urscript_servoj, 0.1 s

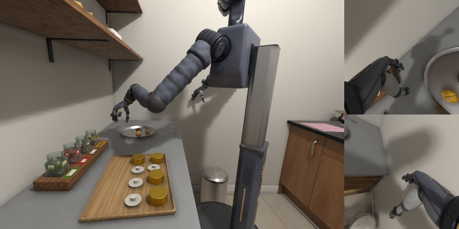R joints 102 85 -129 125 39 -44 63, 442 -360 221, 0 0 -100, 100 0 0, 96, tips 15 -12 123, 21 106 124, 4 106 125, -13 107 122, -28 104 102. L joints 26 35 -29 91 10 -79 59, 589 332 139, 0 0 -100, -83 -56 0, 53, tips 15 -12 125, 24 -80 125, 6 -81 125, -10 -40 66, -21 -39 59. Torso joints 882. Base. Camera -249 866 395, 61 -76 -22, -78 -63 2
servoj([1.7850, 1.4911, -2.2535, 2.1823, 0.6847, -0.7709, 1.0994]) # right
rq_move(0) # right
set_thumb([0.015, -0.012, 0.123]) # right
set_index([0.021, 0.106, 0.124]) # right
set_middle([0.004, 0.106, 0.125]) # right
set_ring([-0.013, 0.107, 0.122]) # right
set_little([-0.028, 0.104, 0.102]) # right
servoj([0.4578, 0.6047, -0.5140, 1.5943, 0.1787, -1.3811, 1.0382]) # left
rq_move(114) # left
set_thumb([0.015, -0.012, 0.125]) # left
set_index([0.024, -0.080, 0.125]) # left
set_middle([0.006, -0.081, 0.125]) # left
set_ring([-0.010, -0.040, 0.066]) # left
set_little([-0.021, -0.039, 0.059]) # left
set_torso([0.882])
set_base([0.000, 0.000, 0.0000])

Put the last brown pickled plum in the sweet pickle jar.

servoj([1.7835, 1.4904, -2.2544, 2.1806, 0.6835, -0.7683, 1.1005]) # right
servoj([0.5089, 0.4921, -0.5956, 1.5312, 0.0970, -1.4066, 1.0980]) # left
set_index([0.024, -0.081, 0.125]) # left
set_middle([0.006, -0.080, 0.125]) # left
set_little([-0.021, -0.040, 0.059]) # left
set_base([0.000, 0.000, -0.0004])
